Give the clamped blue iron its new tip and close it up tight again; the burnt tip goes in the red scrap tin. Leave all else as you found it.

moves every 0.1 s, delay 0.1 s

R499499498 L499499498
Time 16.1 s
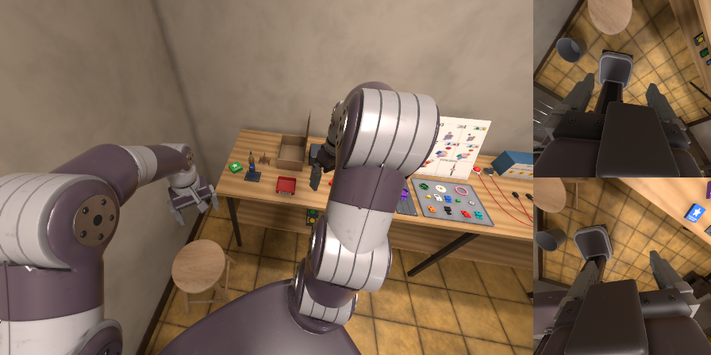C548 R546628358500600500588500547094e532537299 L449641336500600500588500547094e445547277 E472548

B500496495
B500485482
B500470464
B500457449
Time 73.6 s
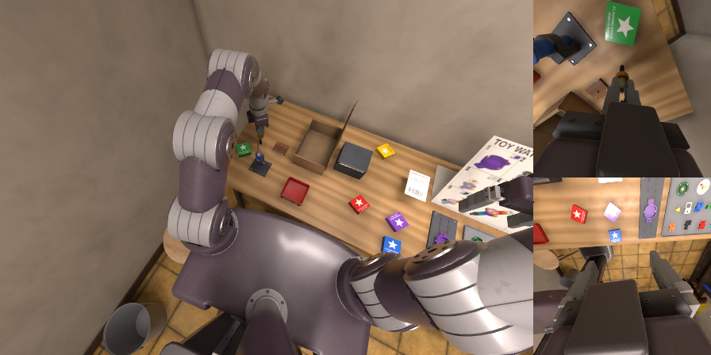C564 R627622284500600500594500465094e572533255 L492684392500600500471500596013e480576345 E520564

L499491499
hold
hold
hold
L500499500
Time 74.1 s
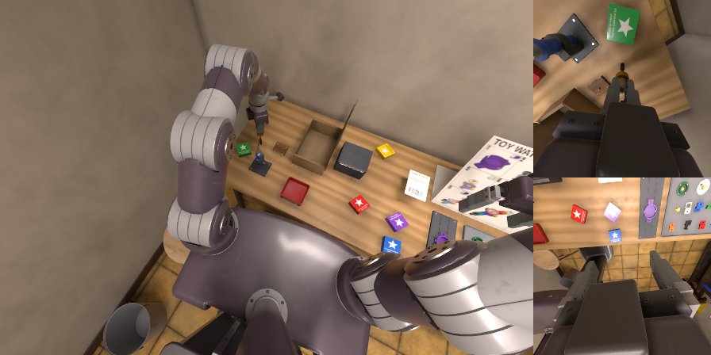C564 R627622284500600500594500465094e572533255 L492682392500600500471500596013e480575344 E520564

hold
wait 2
L499488499500496500500
L499475499500492500500
L500460498500487500500
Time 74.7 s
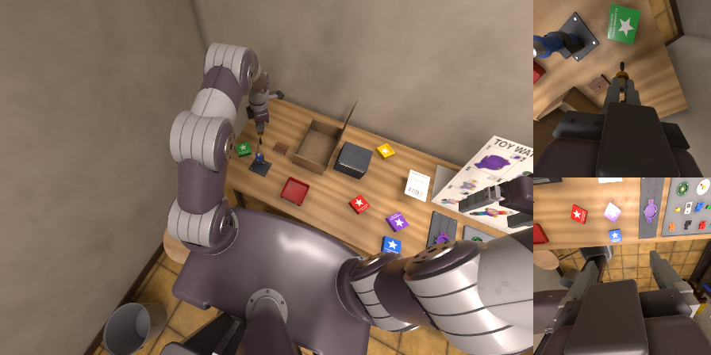C564 R627622284500600500594500465094e572533255 L492677392500600500466500594013e480572342 E520564

L500451494500482500500
L499448485500478500500
L499451475500477500500
L499460463499477500500
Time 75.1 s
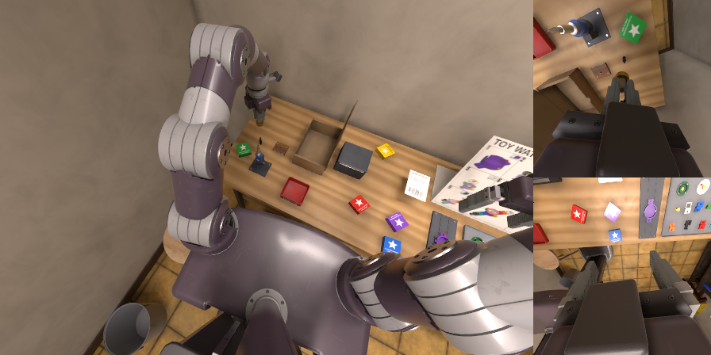C564 R627622284500600500594500465094e572533255 L492657386500600501441499581013e478557333 E520564

L498470454499477500500
L498479449499479500500
L499486450499482500500
L499498459499486500500
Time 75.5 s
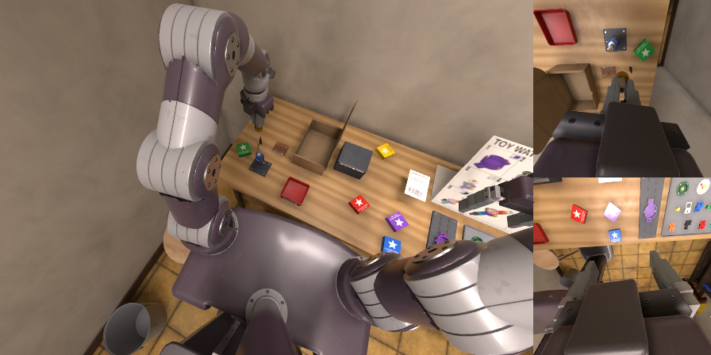C564 R627622284500600500594500465094e573533256 L492647368500600501420499560013e476545317 E520564

L499511471499490500500
L498520485
L499524494499498500500
L499522499
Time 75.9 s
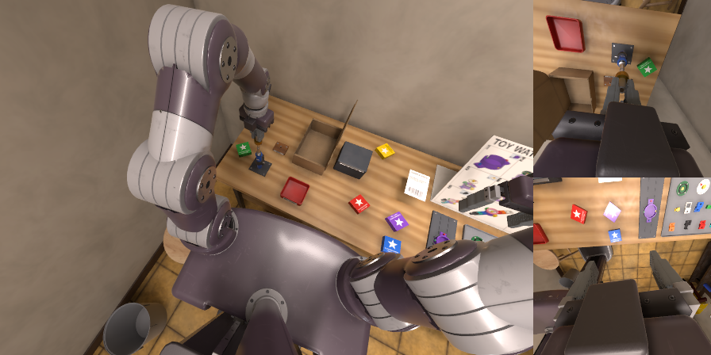C564 R627622284500600500594500465094e573533256 L492654360500600500414500552013e477545316 E520564

L499517499
L499509499
hold
hold
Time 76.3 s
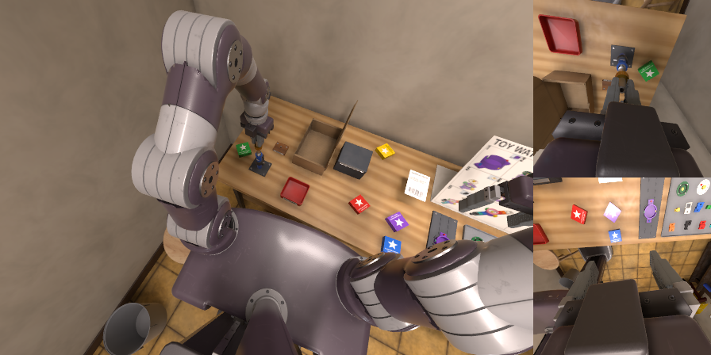C564 R627622284500600500594500465094e573533256 L492659360500600500414500552013e478548318 E520564

hold
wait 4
L499500498
L499501498
L500503499
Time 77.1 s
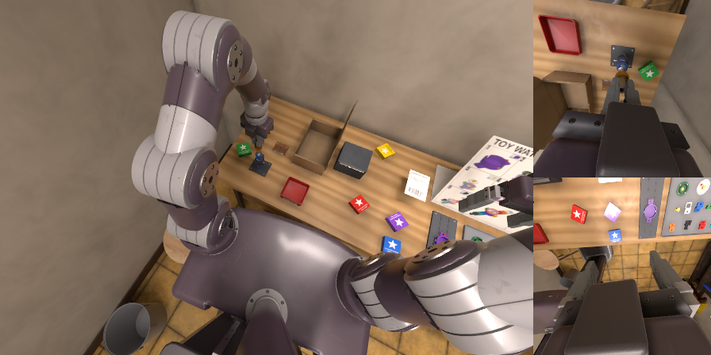C564 R627622284500600500594500465094e573533256 L491660360500600500414500552013e478548318 E520564

L500504499
L499504499
L499504499
L499505499
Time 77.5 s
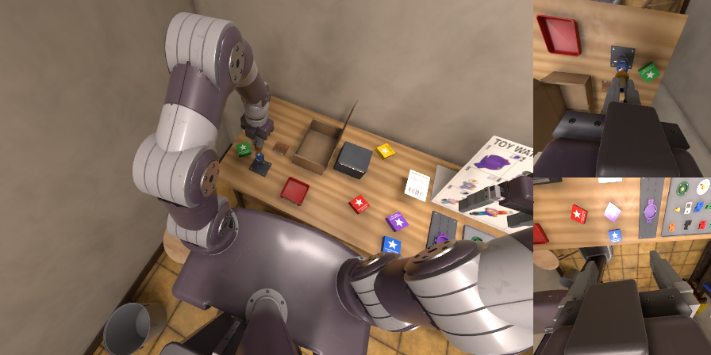C564 R627622284500600500594500465094e573533256 L492662360500600500414500552013e478549319 E520564

L499505500
L499504500
L499504499
L500505499
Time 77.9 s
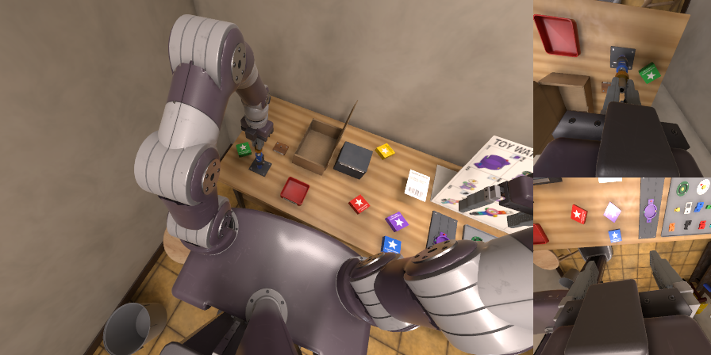C564 R627622284500600500594500465094e573533256 L491664360500600500414500552013e479550321 E520564

L500505499
L499504499
L499504499
L499505499
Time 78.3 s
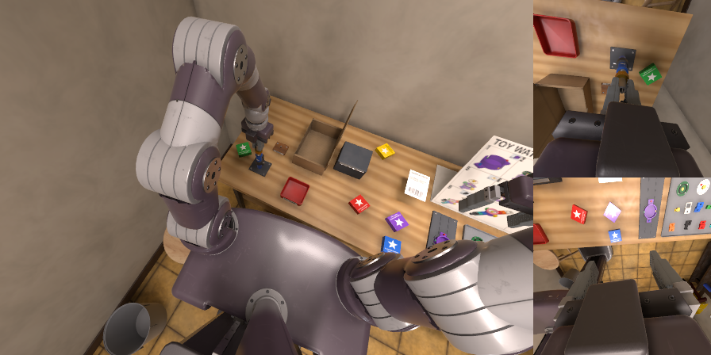C564 R627622284500600500594500465094e573533256 L492666360500600500414500552013e479552322 E520564

L499505499
L499504499
L499504499
L499504499
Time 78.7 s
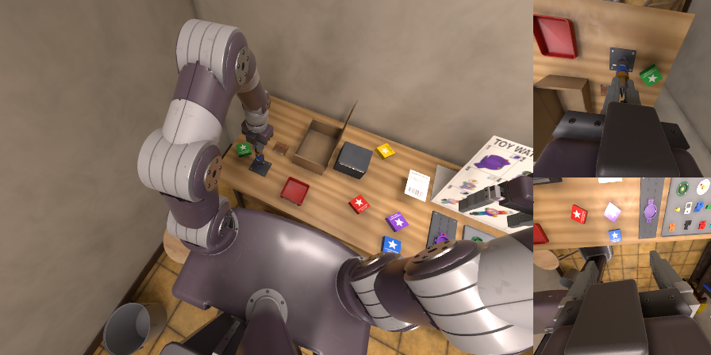C564 R627622284500600500594500465094e573533256 L491669360500600500414500552013e479553323 E520564

L499504499
hold
hold
L499499499
hold
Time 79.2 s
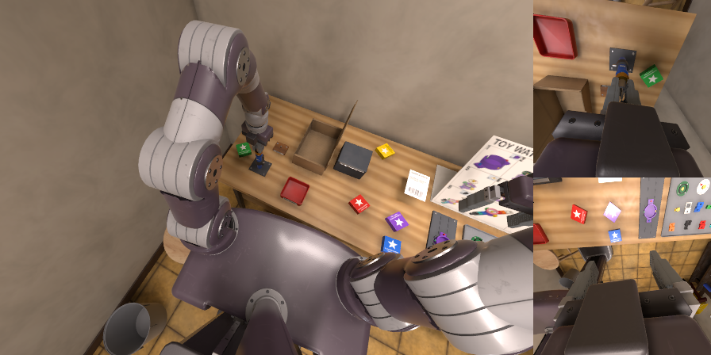C564 R627622284500600500594500465094e573533256 L491669360500600500414500552013e479553324 E520564

hold
hold
L499499499500500500522
hold
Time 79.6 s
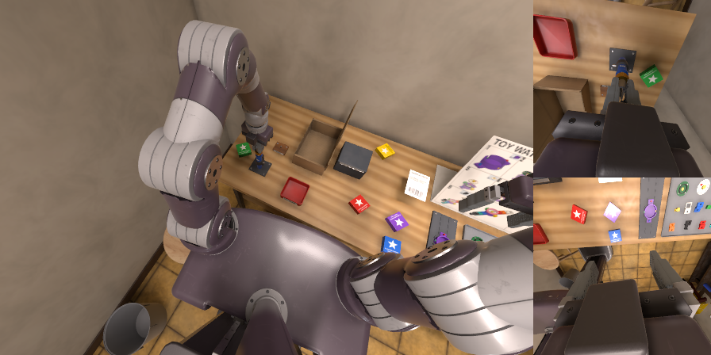C564 R627622284500600500594500465094e573533256 L491669360500600500414500552031e479553324 E520564

hold
hold
L500502500
L500508499
L500513499
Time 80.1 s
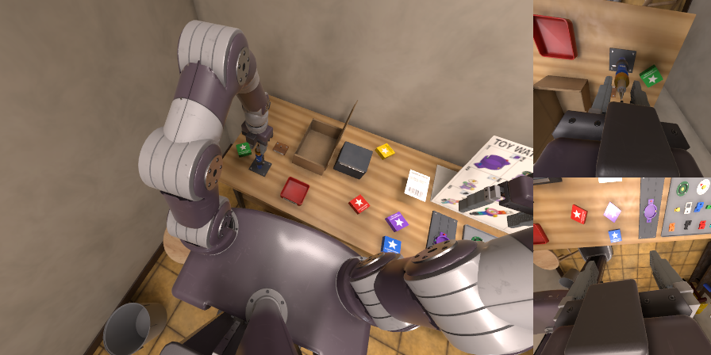C564 R627622284500600500594500465094e573533256 L492670360500600500414500552035e480554325 E520564

L499515499
L499512499
L499507499
L499501499501500499464
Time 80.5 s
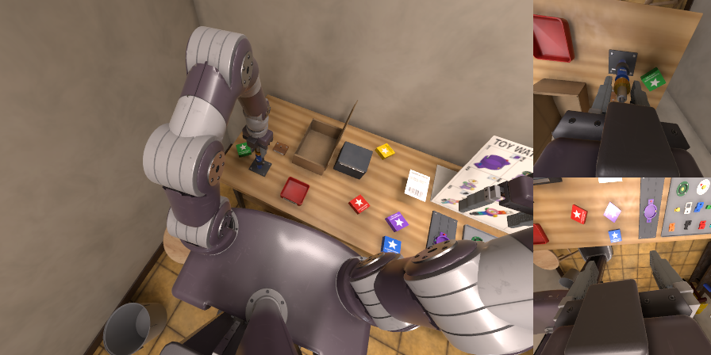C564 R627622284500600500594500465094e573533256 L491676359499600500414500552035e481558327 E520564

hold
hold
hold
L500499499500509500500
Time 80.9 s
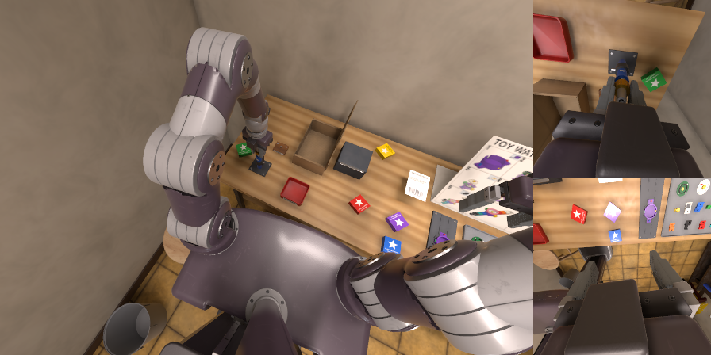C564 R627622284500600500594500465094e572533255 L491676360500600500414500552026e480558327 E520564

L500499499500532500500
L500499499500553500500
L500499499500562500500
L500499498500562500500
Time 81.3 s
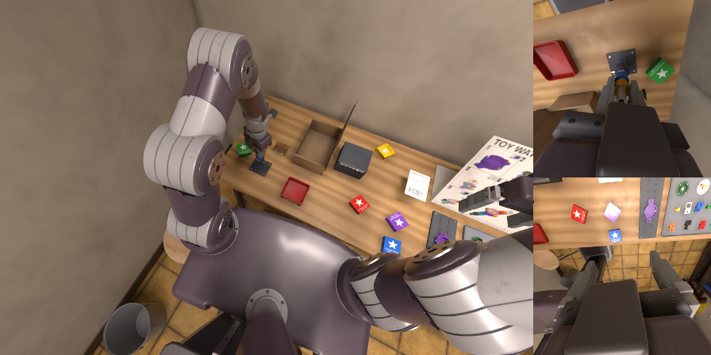C564 R627622284500600500594500465094e573533255 L492676360500600500452500587026e481558327 E520564

L500499498500562500500
L500499498500563501500
L500499498500562501500
L500499497500562500500
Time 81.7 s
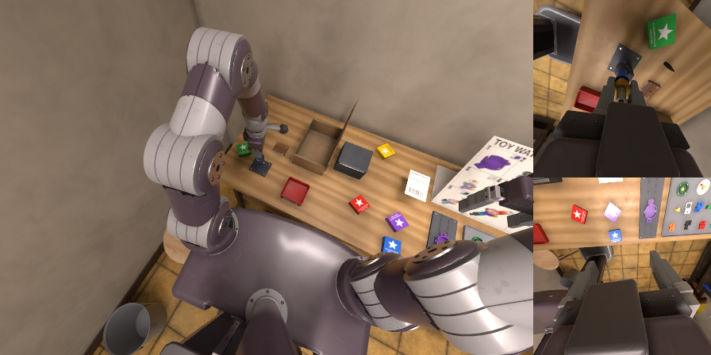C564 R627622284500600500594500465094e573533255 L491676360500600500538500593026e481558327 E520564

L500499497500562500500
L500499497500563500500
L500499497500563500500
L500499497500562500500
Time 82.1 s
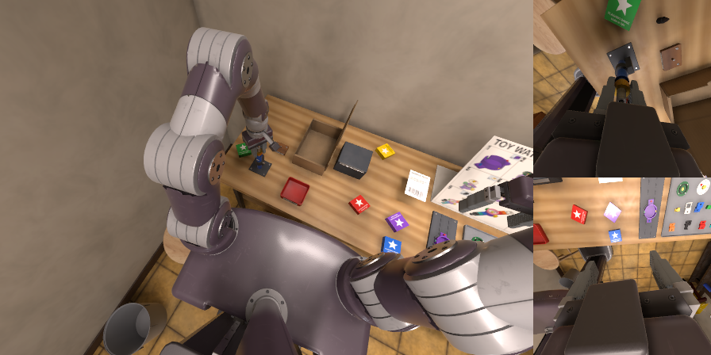C564 R627622284500600500594500465094e572533255 L492676360500600500596500528026e480558327 E520564

L500499497500562500500
L499499497500563500500
L499499497500563501500
L499499497500562501500
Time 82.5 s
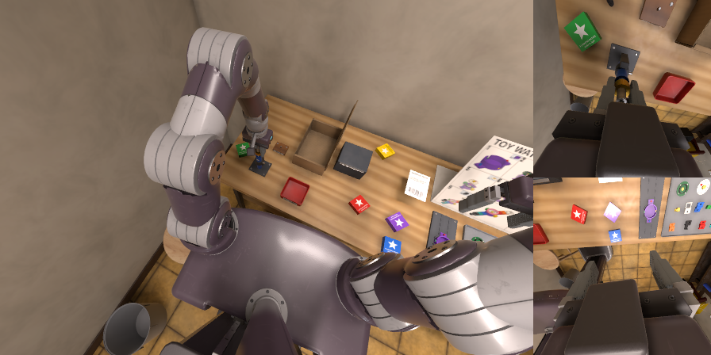C564 R627622284500600500594500465094e572532255 L492676360500600500582500443026e480558327 E520564

L499499497500562501500
L499499497500563501500
L498499497500563501500
L498499498500563501500
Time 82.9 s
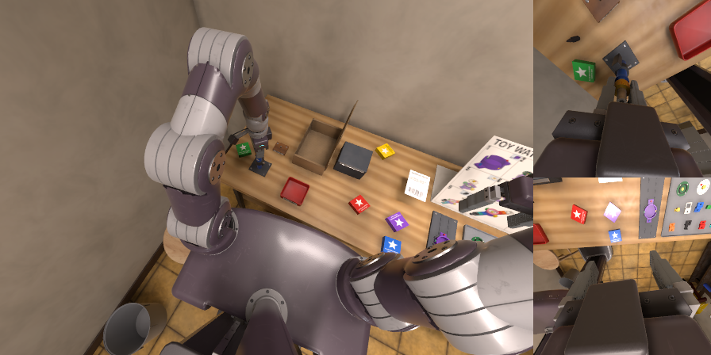C564 R627622284500600500594500465094e572533255 L492676360500600500507500400026e481558327 E520564

L498499498500562501500
L498499498500562500500
L498499498500562500500
L499499498500562500500
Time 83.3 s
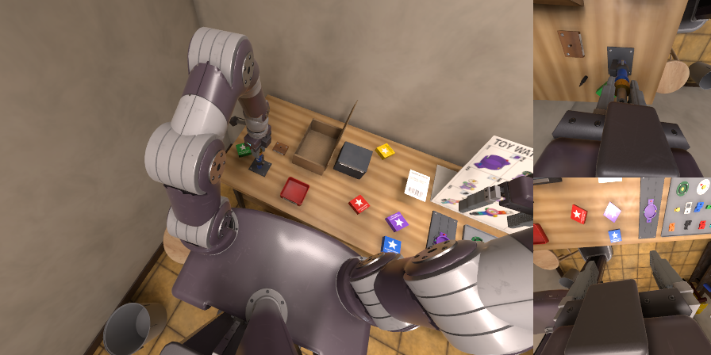C564 R627622284500600500594500465094e572533255 L492676360500600500426500433026e481558328 E520564

L499499499500562500500
L499499499501554500500
L499499499501531500500
L499499499500510500500
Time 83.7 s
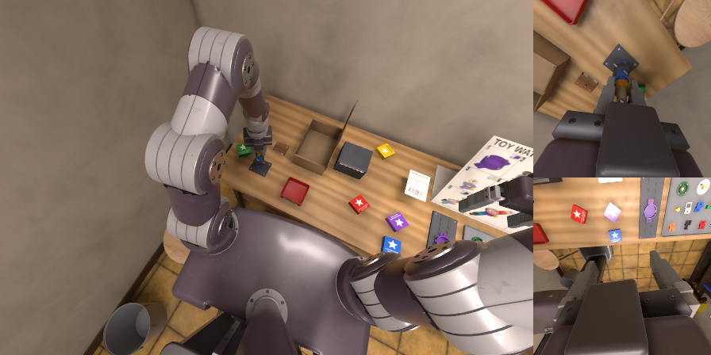C564 R627622284500600500594500465094e573533256 L492676360500600500400500500026e481558328 E520564

hold
hold
L499499499500500500510
L499499499500500500509
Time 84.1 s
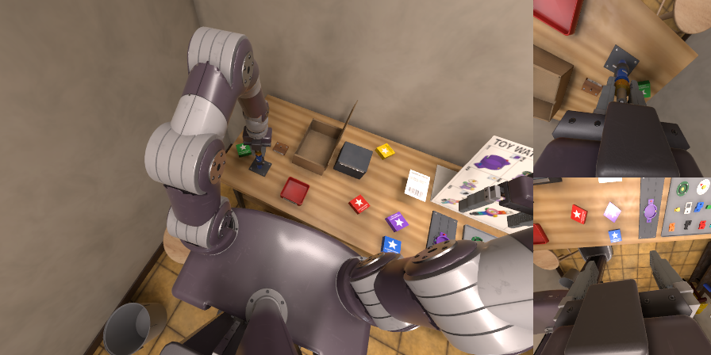C564 R627622284500600500594500465094e572533256 L491676360500600500400500509032e481558328 E520564

hold
hold
L500499499500491500500
L500499499500468500500
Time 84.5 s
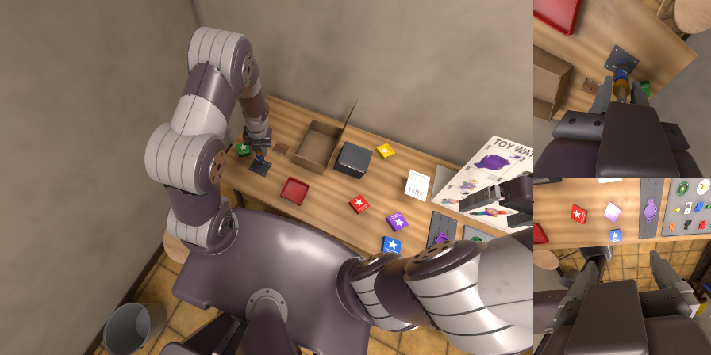C564 R627622284500600500594500465094e573533256 L492676360500600500400500505035e481558328 E520564

L499499499500447500500
L499499499500439500500
L499499499500438500500
L499499499500437500500
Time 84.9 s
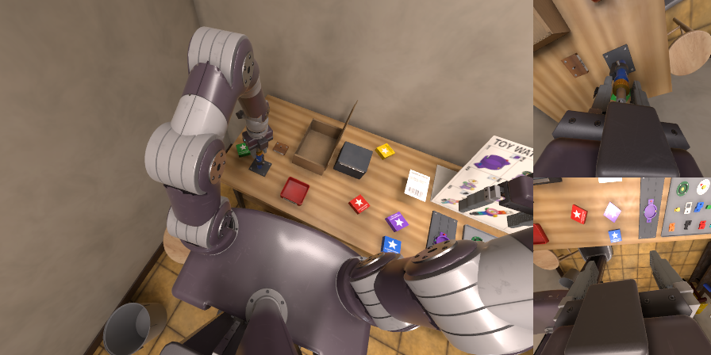C564 R627622284500600500594500465094e573533256 L492676360500600500428500431035e481558328 E520564

L499499499500437500500
L499500499500438500500
L500500499500438500500
L500499499500438500500
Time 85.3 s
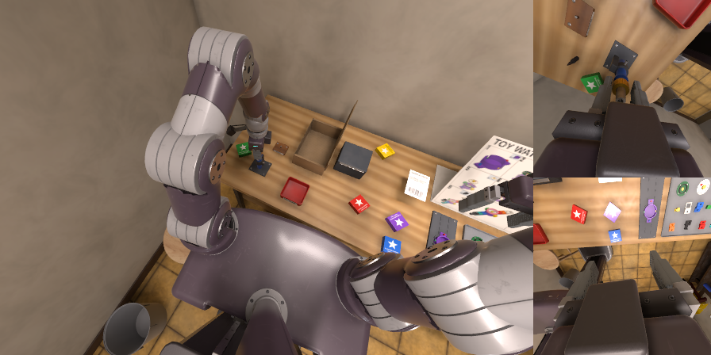C564 R627622284500600500594500465094e573533256 L491676360499600499509499400035e481558328 E520564

L499499500500437500500
L499499500500437500500
L499499499500438500500
L500499499501438500500
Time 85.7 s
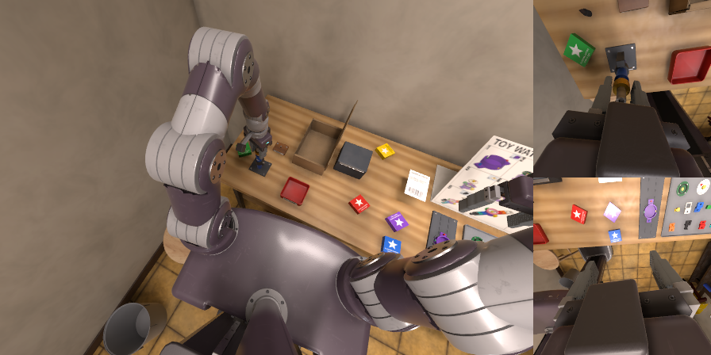C564 R627622284500600500594500465094e573533256 L492676360500600499583500445035e481558328 E520564

L500499499501437499500
L499499499500438499500
L499499499500438499500
L499500499500438500500
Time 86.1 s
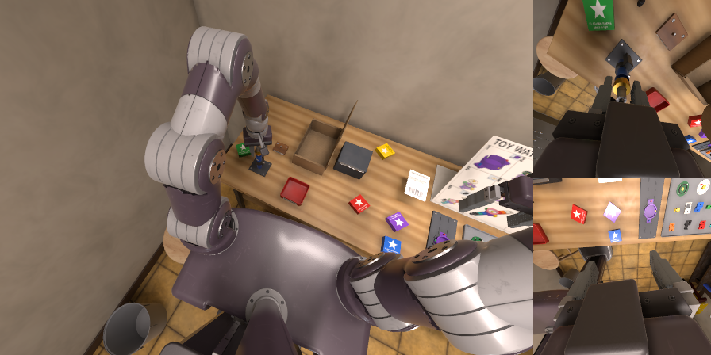C564 R627622284500600500594500465094e573533256 L492676360500600500595500531035e481558328 E520564

L499500499500437500500
L499499499500437500500
L500499499500438499500
L500499499500438499500
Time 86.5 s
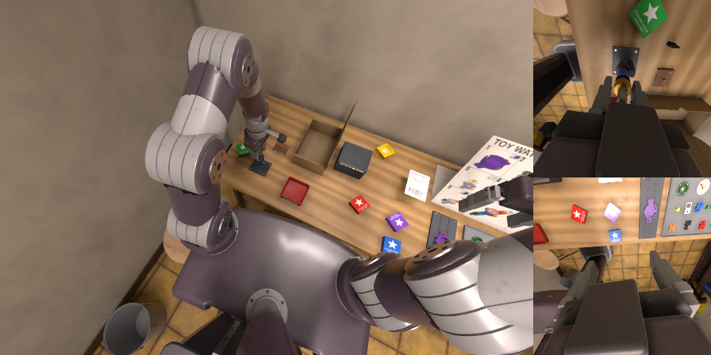C564 R627622284500600500594500465094e573533256 L492676360500600500535500594035e481558328 E520564

L499499499500438500500
L499499500500437500500
L499499500500437500500
L499499499500438500500
